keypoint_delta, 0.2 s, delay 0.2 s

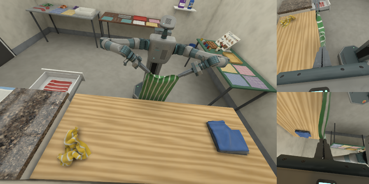R 148 577 712, 78 62 -6, 8 0 100, 3. L 434 578 689, -70 71 6, 9 0 100, 2. Base. Camera 1752, 8 77 63, 99 -11 0

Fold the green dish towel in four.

R496585479498500496499500505 L504585477499499496500499505 B500500500
